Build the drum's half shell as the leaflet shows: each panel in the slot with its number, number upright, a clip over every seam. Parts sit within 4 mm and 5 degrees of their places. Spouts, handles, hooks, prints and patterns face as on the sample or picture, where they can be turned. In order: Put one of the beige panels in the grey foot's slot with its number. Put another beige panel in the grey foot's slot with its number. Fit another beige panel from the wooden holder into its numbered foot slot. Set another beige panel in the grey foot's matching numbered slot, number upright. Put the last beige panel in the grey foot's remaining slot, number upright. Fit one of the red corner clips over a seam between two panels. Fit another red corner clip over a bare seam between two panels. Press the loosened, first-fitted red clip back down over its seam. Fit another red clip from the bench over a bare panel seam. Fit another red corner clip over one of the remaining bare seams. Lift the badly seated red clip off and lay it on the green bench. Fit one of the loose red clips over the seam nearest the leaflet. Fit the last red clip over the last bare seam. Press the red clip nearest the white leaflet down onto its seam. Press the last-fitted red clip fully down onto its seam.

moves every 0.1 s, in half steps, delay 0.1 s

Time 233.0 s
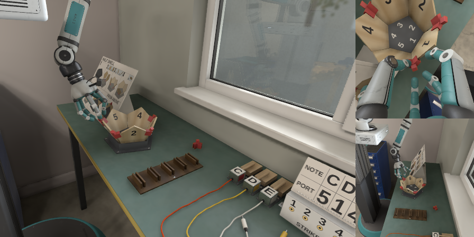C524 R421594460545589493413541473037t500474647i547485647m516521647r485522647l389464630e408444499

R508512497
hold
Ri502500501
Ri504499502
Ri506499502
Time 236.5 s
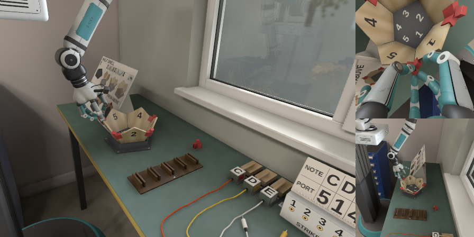C524 R422594459528594520411533470010t500488646i540488646m507512642r493510641l389464630e438445478

hold
Rt500493498i512495500m504506500r496506500
Rt500490499m505506500
Rt500490498i513494501m505506499r495506499
Rt500487500i516493501m505506499r495506499
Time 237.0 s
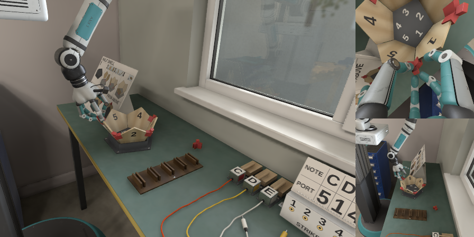C524 R421594459528594520411533469021t500481644i543486645m511516642r490514641l389464630e438445478

Rt500494502m505507500r496506499
Rt500499502i515495501m504506501r495507501
Rr496506501
Ri514496501
Ri513497501
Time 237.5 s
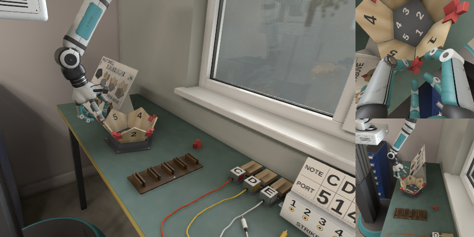C524 R421594459527594521411532469038t500474646i545485645m516524642r484523641l389464630e439444477

Ri511498502
Ri509498502
Ri507498502
R503502499500500500500i505498502
R498496499493504495500i504498502
R493490502485506490500i504497502
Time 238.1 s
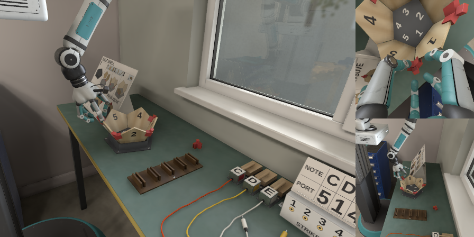C524 R421594459527594520411533469039t500474646i545486645m516524642r483524641l389464630e438444478

R490486505483508487500i504497502
R489486502485510488500i500499501m500499502r501499502
R492492499t500499501i498501500m498497502r503496502
R499496497497502497500i498502499m498496502r503495502
Rm499498502r502497502
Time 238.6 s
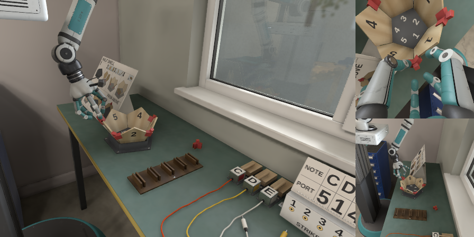C524 R419591460537593506412537471039t500474646i548483648m516523643r484523642l389464630e419441492

R501500498i499501499m500500502r500499502
Rm500500502r499501503
R504504495
R507510492
R510512491
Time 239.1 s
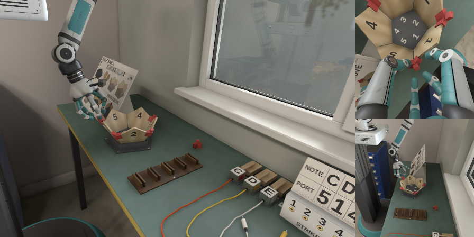C524 R420592459537593506412537471037t500473647i546485646m515522646r484521646l389464630e419442492

R510512491
R507506494
hold
hold
hold
